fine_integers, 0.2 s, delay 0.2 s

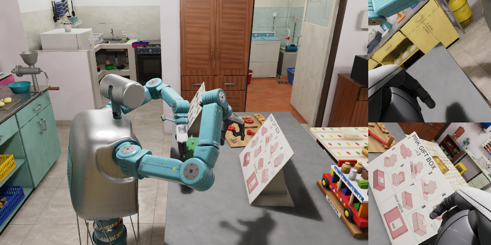R 489 -334 306, 0 0 -100, 100 0 0, 55, tips 15 -1 125, 15 94 125, 6 44 74. L 356 -119 160, 1 1 -100, 27 96 2, 19, tips 15 -21 124, 16 -66 124, 7 -44 72. Base. Camera -127 -1208 854, 38 83 -41, 91 -42 -1
48852,-33441,30628,-22186,-22176,4,5505,1475,-112,12460,1511,9427,12538,591,4360,7412,35610,-11910,16021,4353,31060,238,1892,1486,-2109,12355,1605,-6629,12414,655,-4373,7192,0,0,0

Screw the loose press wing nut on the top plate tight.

48849,-33484,30604,-22188,-22174,7,5491,1492,-35,12461,1494,9396,12523,593,4362,7379,36725,-10365,15967,-7281,30564,212,1303,1528,-2637,12493,1512,-6481,12573,605,-4372,7350,9,18,2
